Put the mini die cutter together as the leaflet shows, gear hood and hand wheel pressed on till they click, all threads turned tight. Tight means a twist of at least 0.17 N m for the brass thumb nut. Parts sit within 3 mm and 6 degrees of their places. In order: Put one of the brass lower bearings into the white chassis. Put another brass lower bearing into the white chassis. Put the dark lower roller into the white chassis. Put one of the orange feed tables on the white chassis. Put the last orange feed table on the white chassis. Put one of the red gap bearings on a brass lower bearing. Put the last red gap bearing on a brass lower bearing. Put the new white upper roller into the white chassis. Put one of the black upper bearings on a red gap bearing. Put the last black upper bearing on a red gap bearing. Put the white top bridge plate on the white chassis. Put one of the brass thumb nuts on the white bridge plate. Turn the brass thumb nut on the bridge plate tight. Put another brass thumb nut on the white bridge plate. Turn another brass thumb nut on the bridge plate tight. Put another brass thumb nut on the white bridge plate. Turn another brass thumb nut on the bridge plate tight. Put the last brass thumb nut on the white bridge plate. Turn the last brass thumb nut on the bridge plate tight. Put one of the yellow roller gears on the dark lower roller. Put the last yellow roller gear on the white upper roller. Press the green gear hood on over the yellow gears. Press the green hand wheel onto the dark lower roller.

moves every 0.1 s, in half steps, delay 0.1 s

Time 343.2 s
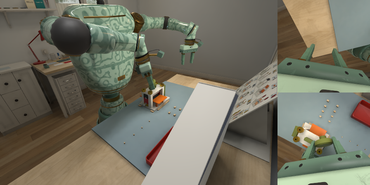C529 R513574396530595498498499400053e457507339 L582575478500600500404500470059e554509544

R489498492500480490500
R486498492501480488500
R483498493502480487500
R485498494502478487500
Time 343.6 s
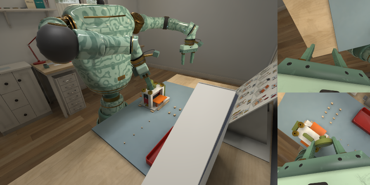C529 R511574395537593503513498401053e449510335 L582575478500600500404500470059e554509544

R486500495504478488500
R487500493503480490500
R486502492503482490500
R483504493505476486500
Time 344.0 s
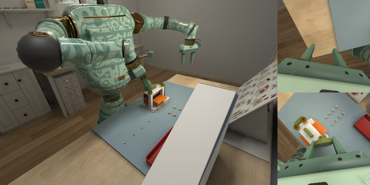C529 R508574393544589511528499404053e440514331 L582575478500600500404500470059e554509544

R477510494509470484500
R470516491510462483500
R467522488512458479500
R467524488514456478500
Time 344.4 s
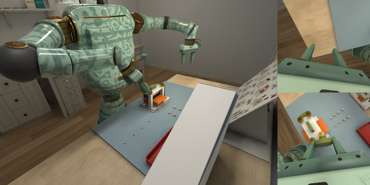C529 R503576392549583526547499412053e425518328 L582575478500600500404500470059e554509544

R468526489514460480500
R477532491510470485500
R486538495506482492500
R494526498502492497500
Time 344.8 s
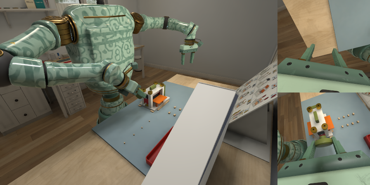C529 R497582389549573547569499428053e411520327 L582575478500600500404500470059e554509544

hold
hold
R499500502
R499502502 L497500498500502500497
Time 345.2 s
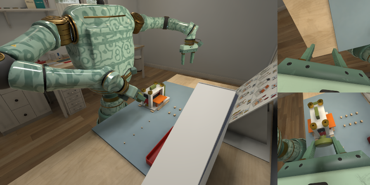C529 R496586389549572549572499430053e411521328 L582575478500600500404500470059e554509544

R499518502498498499500 L480498480500508500497
R499536502 L459498461500518500500
R499550502499498502500 L440498440500526500500
R499556502499498502500 L428498426500532500495
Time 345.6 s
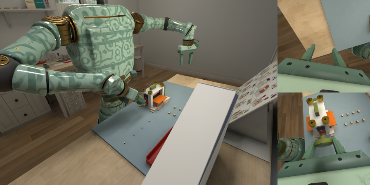C529 R496591389548572549573498431053e411524328 L576575473500600501402500479056e555511543

R499556502499498502500 L421498421500536500500
R500550503 L419498420500536500497
R504534508500498500500 L418496419500536500500
R507520510 L418496419500536500500
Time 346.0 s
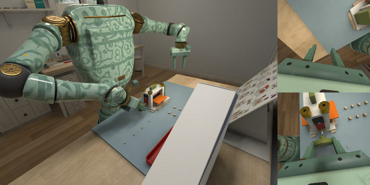C529 R496602390547573550574499432053e414529330 L560574457500600501400500504048e561521531

L418496419499536502500
L418498419499536502494
R499498502 L418498419500536500500
L418496419500536500500
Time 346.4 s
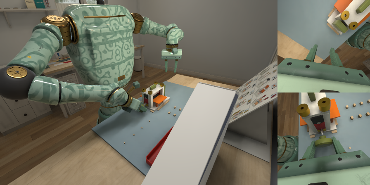C529 R497604391547573550574499433053e416531331 L542574440500600500405500530042e567529510

L418496419499536502500
L418496419499536502495e487518380
L419498420498536499500e476518382
L423500425498534499500e469514392
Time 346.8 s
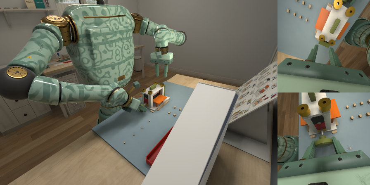C529 R497604391547573550574499433053e416531331 L525573423500600501416500554037e567532484

L440510442499526502500e470520422
R500500500 L460522464499518502500e473528456
L481518482
hold
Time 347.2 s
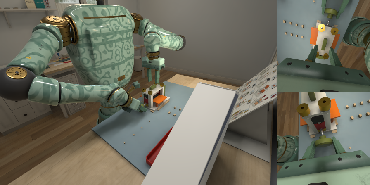C529 R497604391547573550574499433053e416532331 L514576412500600500426500568037e561536466

hold
hold
hold
L499500502
R502498504 L499510502
